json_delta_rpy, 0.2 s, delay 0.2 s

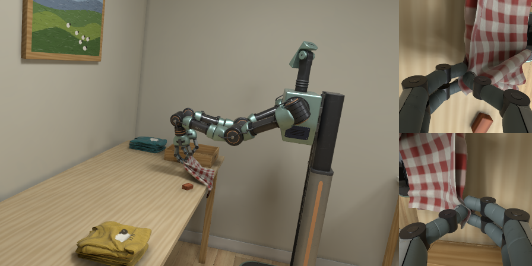R 603 -72 97, -20 15 -97, 98 -1 -20, 0, tips 0 -6 142, 12 6 144, -12 7 144. L 605 75 97, -20 -15 -97, -98 2 20, 0, tips 0 5 143, 12 -6 145, -12 -8 146. Base. Camera 210 1995 646, 17 -97 -19, -97 -19 12

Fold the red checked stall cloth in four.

{"right": {"position": {"x": -0.4, "y": 0.0, "z": 0.3}}, "left": {"position": {"x": -0.4, "y": 0.0, "z": 0.3}}, "base": {"forward": 47.5, "left": -3.4, "turn_left": 0.0}}
